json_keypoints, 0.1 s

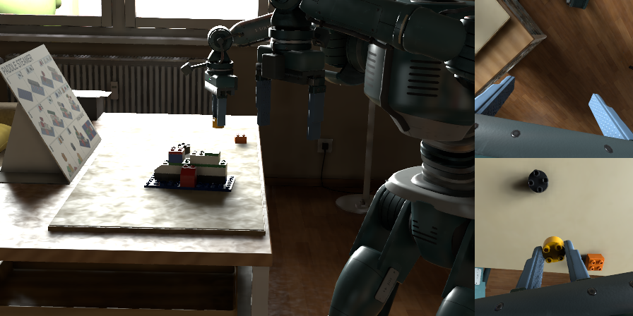R 68 -640 94, -1 -1 -100, -33 -95 1, 30. L 444 57 255, 0 0 -100, 0 100 0, 110. Base. Camera 1256 978 520, -59 -77 -25, -79 61 2
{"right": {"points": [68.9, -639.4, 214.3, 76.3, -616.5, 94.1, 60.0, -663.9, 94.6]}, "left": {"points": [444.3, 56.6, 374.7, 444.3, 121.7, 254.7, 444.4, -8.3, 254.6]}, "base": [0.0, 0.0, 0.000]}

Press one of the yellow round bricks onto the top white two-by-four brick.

{"right": {"points": [108.0, -601.1, 220.4, 111.2, -592.6, 100.3, 103.2, -611.0, 100.4]}, "left": {"points": [444.4, 56.6, 374.4, 444.4, 121.6, 254.4, 444.5, -8.4, 254.4]}}
